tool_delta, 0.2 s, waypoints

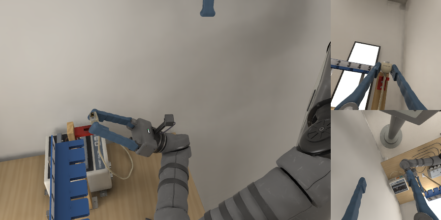R 100 336 804, 0 100 0, 0 0 -100, 124. L -167 554 589, -79 -58 -19, -22 -2 98, 30. Camera 883, 0 66 75, 100 0 0

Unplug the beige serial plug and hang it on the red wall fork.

L487499510500500500490
